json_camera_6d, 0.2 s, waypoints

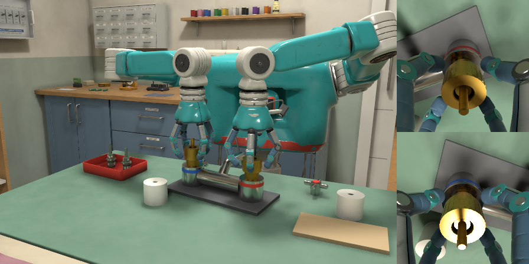R -13 47 881, 0 97 23, 48 20 -86, 53, tips 0 -33 123, 33 0 123, 0 33 124, -33 0 124. L 117 66 792, 0 98 22, 97 5 -22, 53, tips 0 33 123, 33 0 123, 0 -33 123, -33 0 123. Base. Camera 338, 0 -97 -23
{"right": {"position": [-0.013, 0.047, 0.881], "rotation": [0.879, -0.114, 0.463, 0.477, 0.202, -0.855], "gripper": 0.053, "thumb": [0.000, -0.033, 0.123], "index": [0.033, 0.000, 0.123], "middle": [0.000, 0.033, 0.124], "ring": [-0.033, 0.000, 0.124]}, "left": {"position": [0.117, 0.066, 0.792], "rotation": [0.223, -0.217, 0.950, 0.975, 0.045, -0.218], "gripper": 0.053, "thumb": [0.000, 0.033, 0.123], "index": [0.033, 0.000, 0.123], "middle": [0.000, -0.033, 0.123], "ring": [-0.033, 0.000, 0.123]}, "base": [0.000, 0.000, 0.000]}

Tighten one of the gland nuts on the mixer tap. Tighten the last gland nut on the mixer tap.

{"right": {"position": [-0.013, 0.047, 0.881], "rotation": [0.866, -0.120, 0.485, 0.500, 0.200, -0.843], "gripper": 0.021, "thumb": [0.000, -0.011, 0.117], "index": [0.004, 0.000, 0.114], "middle": [0.000, 0.003, 0.113], "ring": [-0.002, 0.000, 0.112]}, "left": {"position": [0.117, 0.066, 0.791], "rotation": [0.219, -0.219, 0.951, 0.976, 0.043, -0.215], "gripper": 0.022, "thumb": [0.000, 0.012, 0.117], "index": [0.006, 0.000, 0.114], "middle": [0.000, -0.006, 0.113], "ring": [-0.004, 0.000, 0.113]}, "base": [0.000, 0.000, 0.000]}
